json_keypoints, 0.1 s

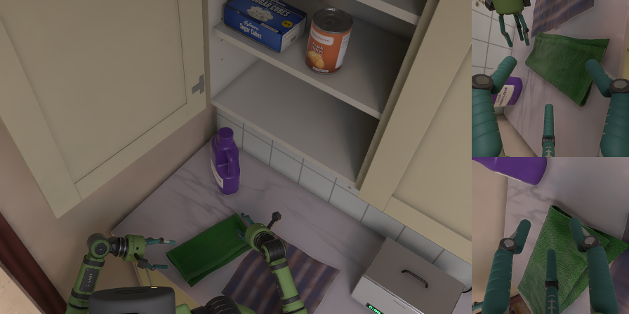R 435 -444 83, 82 4 -57, -24 -88 -41, 56. L 409 -151 140, -18 -87 -46, -80 41 -45, 92. Camera -307 -61 1534, 56 -25 -79, -39 -92 2
{"right": {"points": [336.1, -448.7, 151.6, 443.9, -410.5, 99.0, 425.2, -477.7, 67.6]}, "left": {"points": [431.3, -47.1, 195.6, 364.6, -128.6, 115.3, 453.8, -174.0, 165.3]}}

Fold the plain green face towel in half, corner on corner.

{"right": {"points": [334.1, -459.3, 148.5, 438.0, -411.4, 95.7, 425.9, -480.3, 64.8]}, "left": {"points": [431.0, -47.5, 195.2, 364.2, -128.9, 114.9, 453.4, -174.5, 165.0]}}
